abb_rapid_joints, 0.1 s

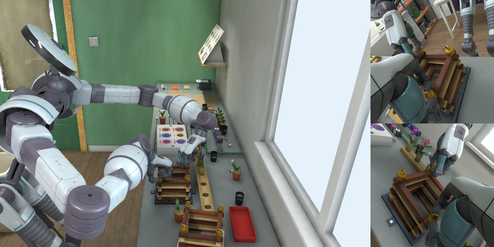R joints 104 53 -91 134 45 -67 61, 569 -73 118, -1 0 -100, 89 46 -1, 6, tips 23 39 133, 27 76 135, 9 56 79. L joints 103 33 -81 84 116 -86 -86, 698 59 117, 1 -1 -100, 69 72 -1, 7, tips 26 -39 133, 26 -77 135, 8 -56 79. Torso joints 443. Base. Camera 602 -1278 976, 5 91 -42, 100 -4 3
T_ROB_R: MoveAbsJ [103.9,53.4,-91.4,134.1,45.0,-66.8,61.5], vmax, fine, tool0;
T_ROB_R: g_MoveTo 6.5;
T_ROB_R: Set_thumb [22.7,38.9,132.5];
T_ROB_R: Set_index [26.5,76.0,134.6];
T_ROB_R: Set_middle [8.7,55.6,78.8];
T_ROB_L: MoveAbsJ [103.0,33.3,-81.4,83.7,115.6,-85.5,-86.0], vmax, fine, tool0;
T_ROB_L: g_MoveTo 7.3;
T_ROB_L: Set_thumb [26.3,-38.6,132.6];
T_ROB_L: Set_index [26.3,-76.9,135.2];
T_ROB_L: Set_middle [8.4,-55.8,78.9];
Set_torso [442.5];
Set_base [0.0,0.0,0.0];

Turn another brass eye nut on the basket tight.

T_ROB_R: MoveAbsJ [101.7,47.1,-89.9,135.8,38.4,-87.9,87.2], vmax, fine, tool0;
T_ROB_R: g_MoveTo 0.0;
T_ROB_R: Set_thumb [26.0,46.8,129.6];
T_ROB_R: Set_index [27.6,69.2,131.9];
T_ROB_R: Set_middle [8.7,55.3,79.2];
T_ROB_L: MoveAbsJ [105.1,27.1,-83.9,78.1,114.9,-99.8,-105.4], vmax, fine, tool0;
T_ROB_L: g_MoveTo 0.0;
T_ROB_L: Set_thumb [25.4,-47.0,129.7];
T_ROB_L: Set_index [28.0,-67.1,130.4];
T_ROB_L: Set_middle [8.4,-55.8,78.8];
Set_torso [441.7];
Set_base [-0.1,0.1,0.0];
